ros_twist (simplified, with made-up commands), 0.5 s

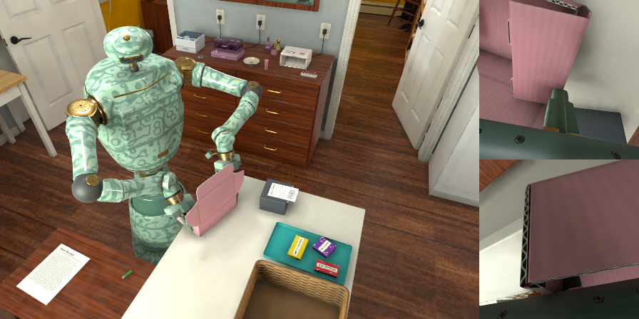R 492 -138 27, 61 1 -79, -2 100 -1, 9. L 494 86 94, 34 -16 -93, -4 98 -18, 0. Base. Camera 1188 -603 1088, -52 55 -66, 73 68 -1

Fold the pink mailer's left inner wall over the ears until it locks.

right_twist: {linear: {x: 0.000, y: 0.000, z: 0.000}, angular: {x: 0.00, y: 0.00, z: 0.00}}
right_gripper: {position: 0.008}
left_twist: {linear: {x: 0.000, y: -0.003, z: -0.001}, angular: {x: 0.02, y: 0.00, z: 0.00}}
left_gripper: {position: 0.000}
cmd_vel: {linear: {x: 0.000, y: 0.000}, angular: {z: 0.000}}
